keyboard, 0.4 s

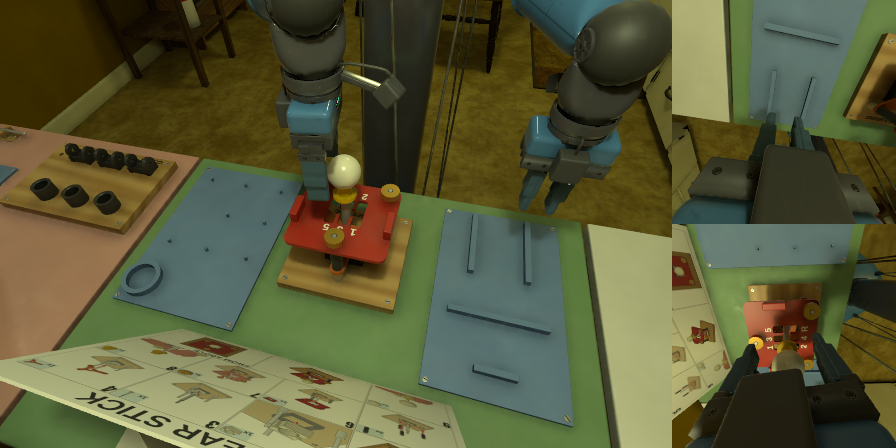R -37 356 389, 0 100 0, 14 0 99, 78. L 267 411 365, 0 100 0, -96 0 29, 24. Base. Camera 558, -4 77 63, 100 6 0

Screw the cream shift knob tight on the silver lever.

R> a65 r10 w16
